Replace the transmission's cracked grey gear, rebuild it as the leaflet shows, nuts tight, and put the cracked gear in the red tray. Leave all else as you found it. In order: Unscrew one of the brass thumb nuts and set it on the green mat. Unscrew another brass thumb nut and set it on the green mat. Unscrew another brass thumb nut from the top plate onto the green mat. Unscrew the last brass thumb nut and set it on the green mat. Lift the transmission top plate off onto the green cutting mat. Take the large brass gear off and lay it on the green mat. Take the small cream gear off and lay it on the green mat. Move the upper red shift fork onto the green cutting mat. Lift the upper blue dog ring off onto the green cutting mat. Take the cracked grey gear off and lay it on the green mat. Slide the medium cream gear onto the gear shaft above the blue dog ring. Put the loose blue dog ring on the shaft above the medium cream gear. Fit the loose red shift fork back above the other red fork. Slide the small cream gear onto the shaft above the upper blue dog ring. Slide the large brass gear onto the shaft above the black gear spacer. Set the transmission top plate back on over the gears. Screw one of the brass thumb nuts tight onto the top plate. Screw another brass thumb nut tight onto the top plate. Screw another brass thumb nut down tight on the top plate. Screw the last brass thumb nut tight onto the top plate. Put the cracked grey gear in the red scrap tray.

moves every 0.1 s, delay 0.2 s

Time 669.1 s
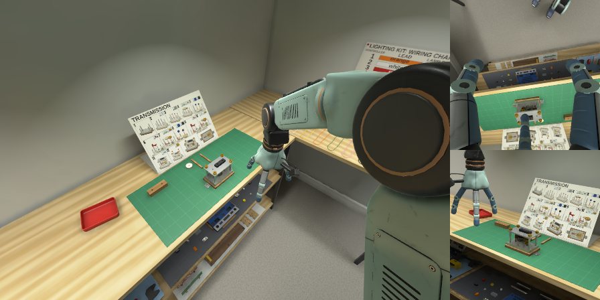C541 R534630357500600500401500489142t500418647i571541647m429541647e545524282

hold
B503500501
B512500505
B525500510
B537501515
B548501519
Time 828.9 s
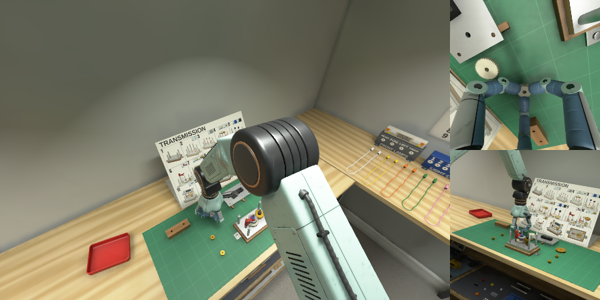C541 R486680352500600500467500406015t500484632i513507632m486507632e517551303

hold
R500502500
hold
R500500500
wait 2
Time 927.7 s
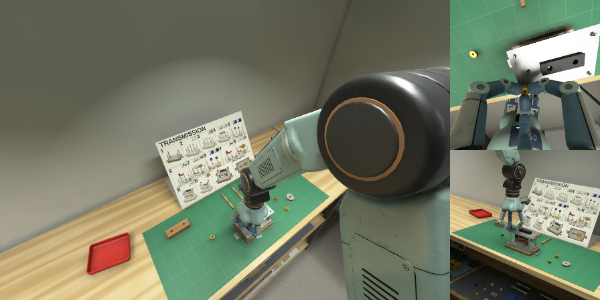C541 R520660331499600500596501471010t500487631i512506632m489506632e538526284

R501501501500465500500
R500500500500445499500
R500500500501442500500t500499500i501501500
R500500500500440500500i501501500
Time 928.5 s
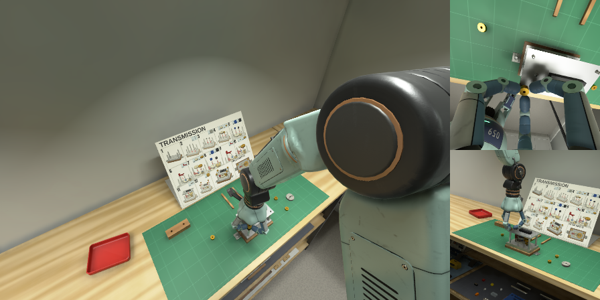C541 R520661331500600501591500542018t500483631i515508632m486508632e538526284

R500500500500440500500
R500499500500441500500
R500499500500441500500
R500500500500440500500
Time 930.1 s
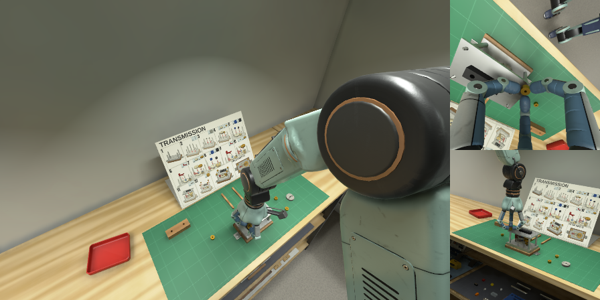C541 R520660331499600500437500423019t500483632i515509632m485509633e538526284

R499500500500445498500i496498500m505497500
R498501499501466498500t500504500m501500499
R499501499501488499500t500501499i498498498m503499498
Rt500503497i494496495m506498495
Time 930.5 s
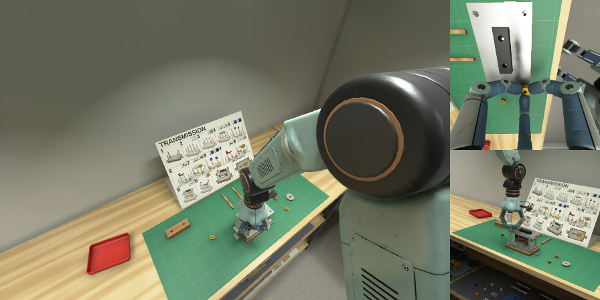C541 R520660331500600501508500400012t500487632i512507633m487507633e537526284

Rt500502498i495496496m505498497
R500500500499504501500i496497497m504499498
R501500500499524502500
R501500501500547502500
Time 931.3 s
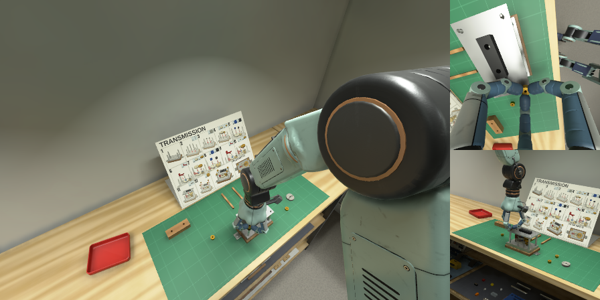C541 R520660331499600501483501402010t500488632i512507632m489507632e538526284

R500501500499558500500
R500501500499559500500
R500501500500560500500
R500501500500561500500
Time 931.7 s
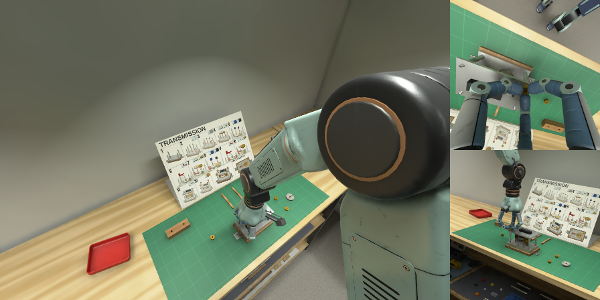C541 R520660331500600501407500463010t500487632i512506632m489507632e538526284

R500501501500560501500
R499501501500560501500
R499501501500559500500
R500501501500559500500
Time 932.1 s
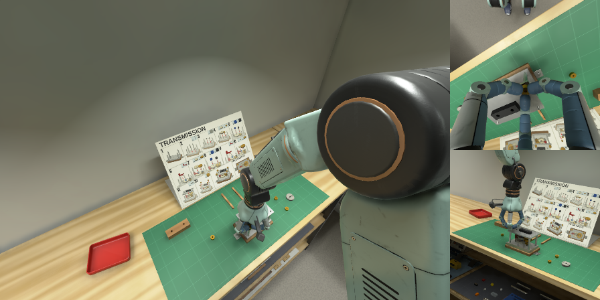C541 R520660331499600501413499550010t500487632i513506632m489507632e538526284

R500501501500559500500
R500501501500559500500
R500501501500560500500i494499497m502497499
R500501501500559500500
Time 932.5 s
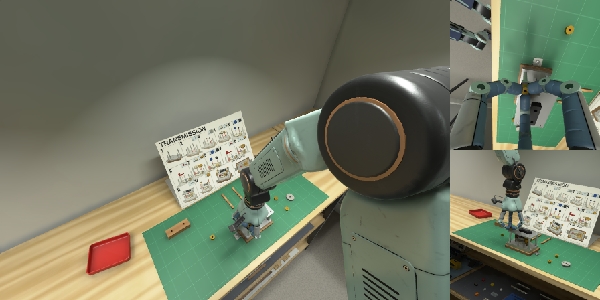C541 R520660331500600501484499599010t500487632i513506632m489506632e538526284

R500501501500559500500
R500501501501559500500
R500501501501560500500
R500501501500560501500
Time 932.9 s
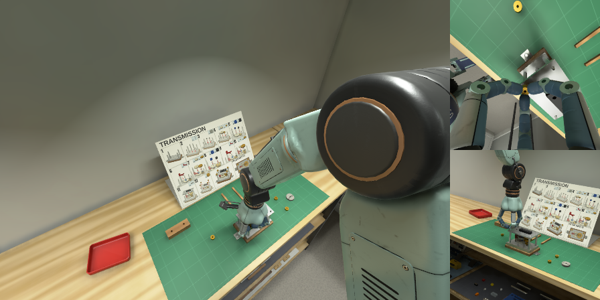C541 R520660331500600500567500574010t500487632i512506632m488506632e538526284

R501501501500560501500
R501501501500559500500t500502499i497499498m502498499
R500501501500560500500t500501500i499500500m501500500
R500501501500551500500t500499500i501501500m499501500
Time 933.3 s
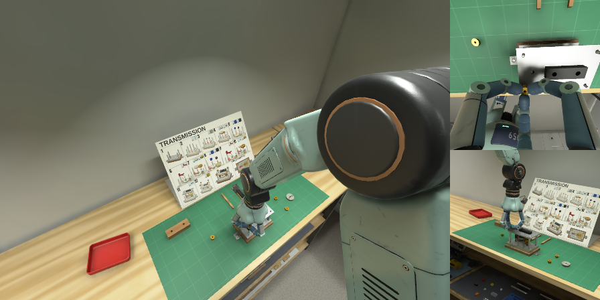C541 R520660331499600501600501505010t500487632i511506632m488506632e538526284

R500501500500509500500t500496500i503502500m497502500
R500501500500465500500
R500500500500445500500i503501500
R500500500500441500500
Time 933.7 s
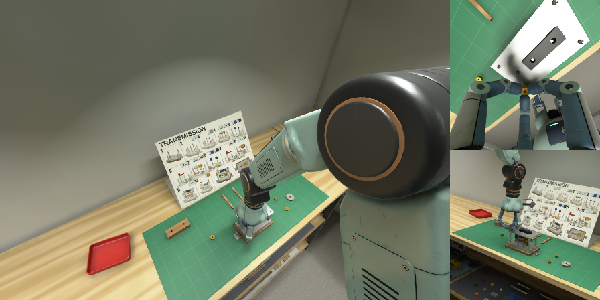C541 R520660331499600501576501435011t500487632i512507632m487507633e538526284

R500500500500440500500m499501500
R500500501501441500500i501501501
R500500501501440500500t500499501
R500500500500441500500
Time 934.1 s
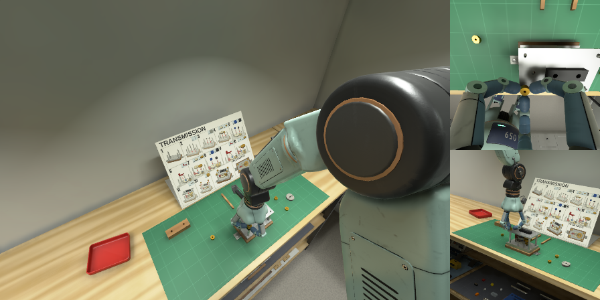C541 R520661331499600500600501510018t500483632i515508632m485508633e538526284

R500500500500441499500
R500500500500440499500
R500500500500440500500
R500500500500440500500
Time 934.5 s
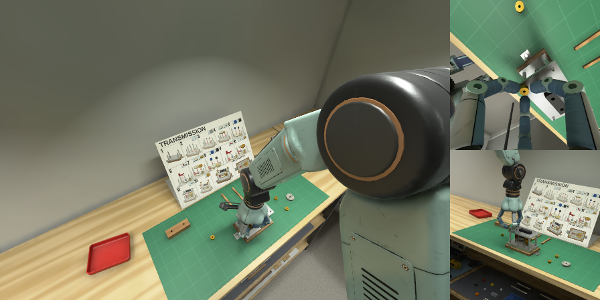C541 R520661331500600501545499589019t500482633i515509633m484509633e538526284

R500499500500441500500
R500499500500440500500
R500500500500441500500
R500501500500441499500
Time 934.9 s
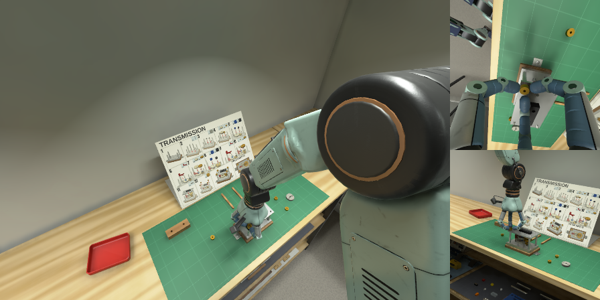C541 R520660331499600501457499590019t500482633i515509633m484509633e538526284

R500500500500441499500
R500500500500441500500
R500500500500440500500
R500500500500440500500
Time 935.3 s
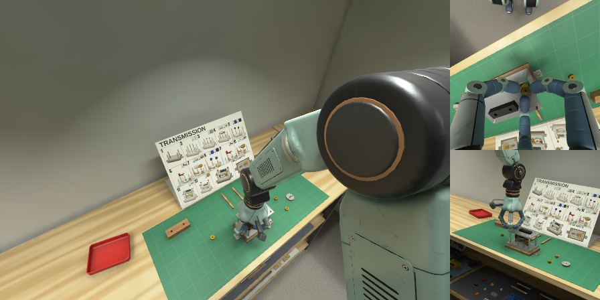C541 R520660331499600501403499524019t500482633i515509633m484509633e538526284

R500500500500440500500
R501500500500439499500
R500500500501441499500
R500500500500440500500t500505500i495497500m505498500
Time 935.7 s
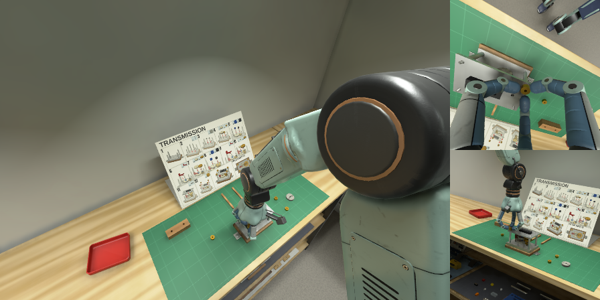C541 R520660331499600500414499448019t500482633i515509633m484509633e538526284

R500500500500441500500
R499500499500444499500t500505500
R498500499501467498500t500505500i500500499m500500499
Rt500501499i498499498m502499499
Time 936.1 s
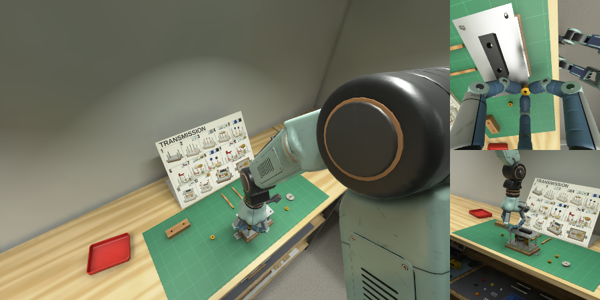C541 R520661331500600500499500400013t500486633i513507633m487507633e538526284

Rt500502497i494496496m505497497
R500501499500500500500t500502497
hold
Ri494497497
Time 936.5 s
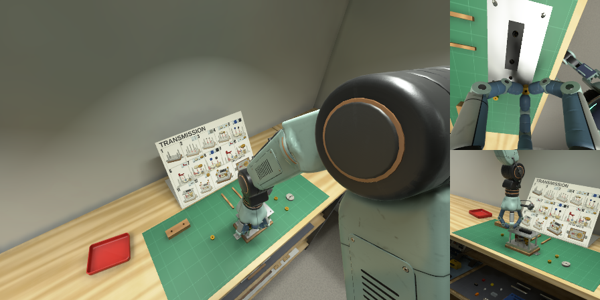C541 R520660331501600502528501404011t500487633i512507633m489507632e537526284

R500500500499504501500m504499498
R501500501499524502500
R501501501500547502500
R501501501500558501500
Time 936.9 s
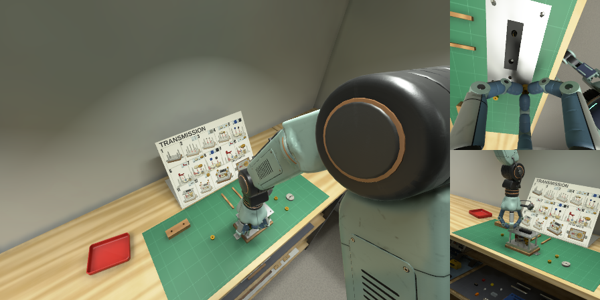C541 R520660331501600501526501404010t500487632i512506633m489506632e537526284

R500501500500559500500m504498497
R500501500500560500500t500502499
R500501500499559500500
R500501500499559500500
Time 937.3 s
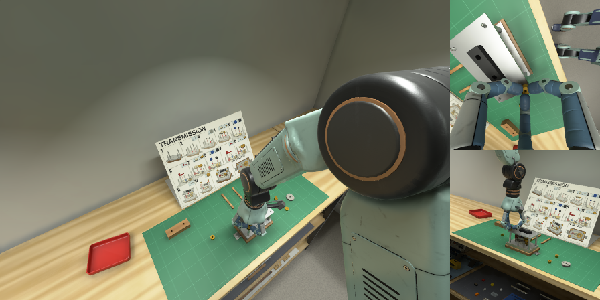C541 R520660331499600501450501413010t500487632i512506633m489506632e538526284

R500501500500559500500
R500501500500559500500
R500501501500560500500
R500501501500560500500
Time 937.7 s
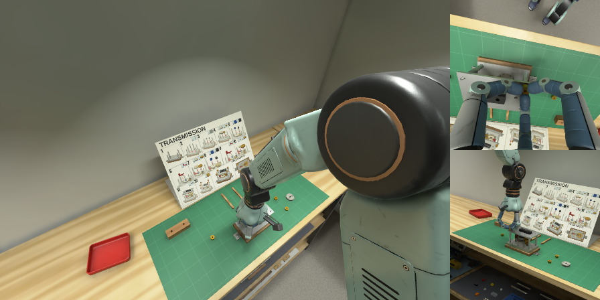C541 R520660331500600501401500484010t500487632i512506633m489506632e538526284

R500501501500559500500
R500501501500559501500t500503499i493498496m505497497
R500501501500560501500i492498495
R500501501500560500500
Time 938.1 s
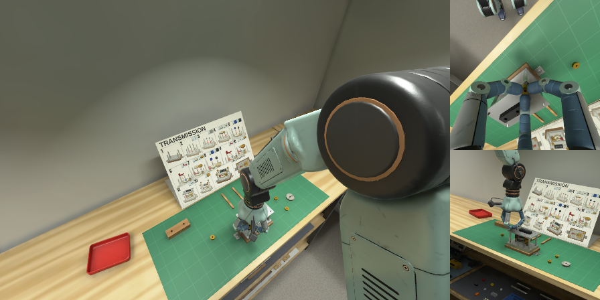C541 R520660331500600500426500567010t500487632i512506633m489506632e538526284

R500501501500559500500t500504498i491497494m507496495
R500501501500559500500
R500501501500559500500
R500501501500559500500
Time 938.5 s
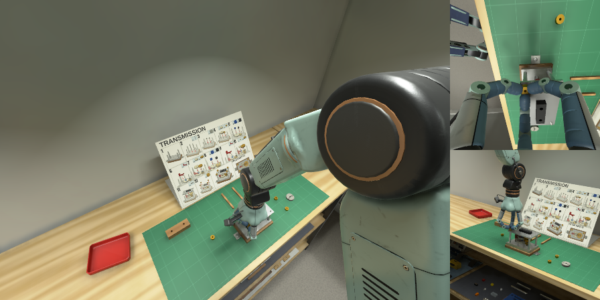C541 R520660331500600500507500600010t500487632i512506633m489506632e538526284

R500501501501560500500
R500501501501560500500t500505498i490497494m508496495
R500501501500560500500
R501501501500559500500
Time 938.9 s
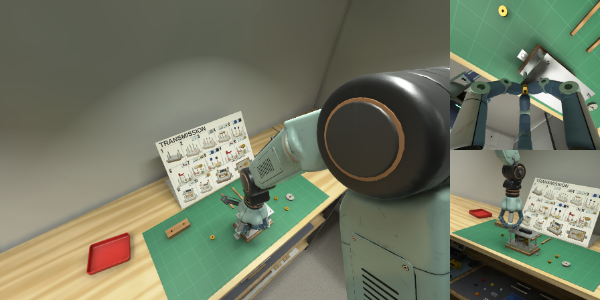C541 R520660331500600501582500558010t500487632i512506633m489506632e538526284

R501501501500561500500t500504498i493497495m506497496
R501501501500560500500t500501499i498499498m502499498
R501501501500551500500t500499500i501501500m499501500
R500501501500510500500t500497500i503502500m497502500
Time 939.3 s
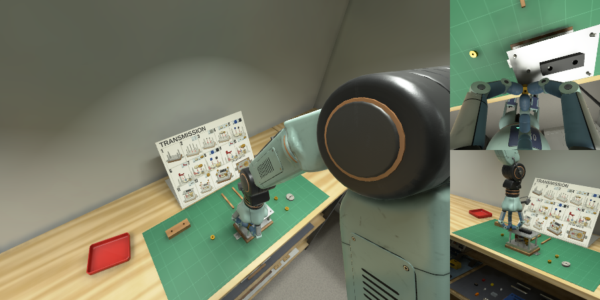C541 R520660331500600501596500471010t500487632i512506633m489506632e538526284

R500501500500466500500t500496500i504502500
R500500500500445500500t500497500
R500500500500440500500i502501500
R500500500500441500500m499501500
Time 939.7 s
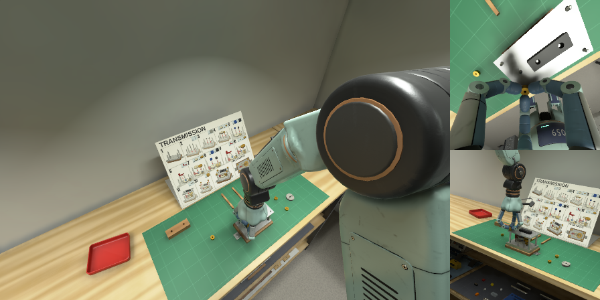C541 R520661331500600500589501455015t500485632i514508633m486507632e538526284

R500500500500441500500
R500500500500440500500t500499501
R500500500500440500500
R500500500500440500500
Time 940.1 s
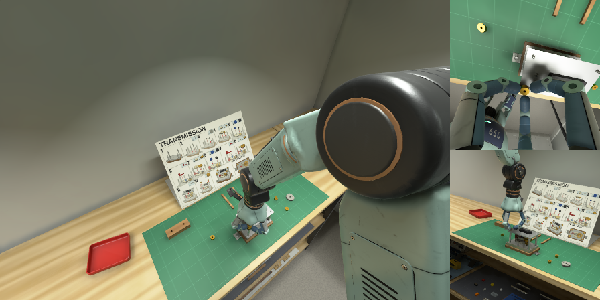C541 R520661331500600500591500542018t500483632i516508633m485508632e538526284

R500500500500440500500
R500500500500441500500
R500500500500442500500
R500500500500440500500
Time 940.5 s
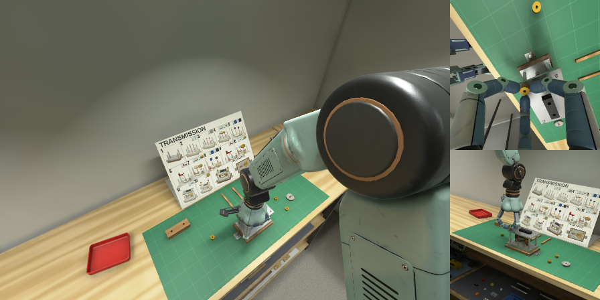C541 R520661331500600501523499597019t500483633i516508633m485509632e538526284

R500500500500440500500
R500500500500441500500
R500500500500440500500
R500500500500441499500
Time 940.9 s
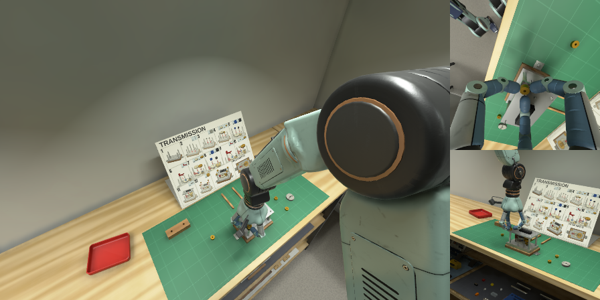C541 R520661331499600501439499579019t500482633i516508633m485509632e538526284

R500500500500440499500
R500500500500440500500
R500500500500439500500
R500500500500441500500
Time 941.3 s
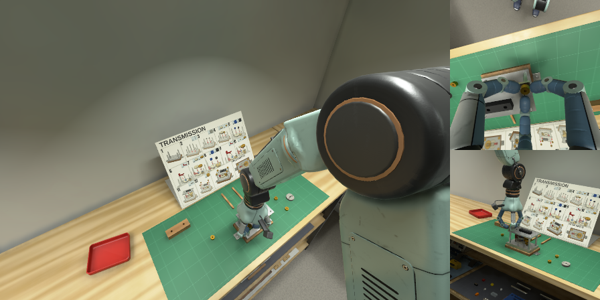C541 R520661331500600501400500503019t500482633i516508633m485509632e538526284

R500500500500440500500
R500500500500440500500
R500500500500441500500t500505500i495498500m504498501
R500500500501440500500
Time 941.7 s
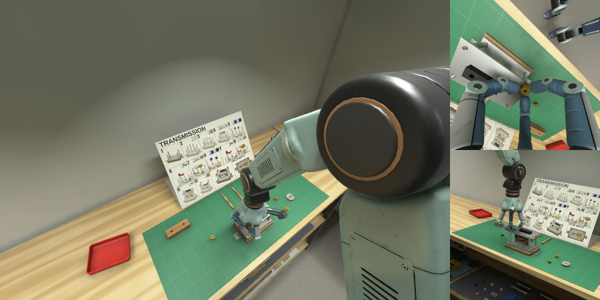C541 R520661331499600500437500422019t500482633i516508633m485509632e538526284

R499501500501446498500t500505500i495498500m504498500
R499501500501466498500t500505500i500500499m505497500
R499500500t500501499i498498498m503499498
Rt500502497i494496496m505497496
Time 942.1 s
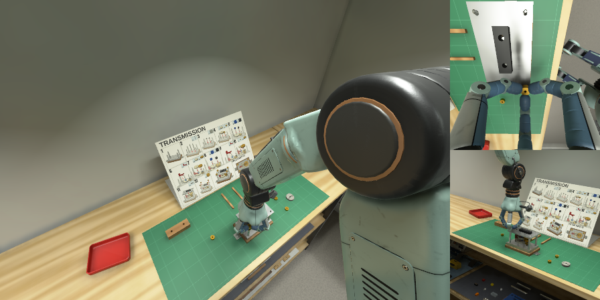C541 R520661331500600501518501402012t500487633i512508633m488507633e537526284

Rt500502497m505497495
Ri495497497m504498497
hold
R501501500499512501500
R501501501499534502500
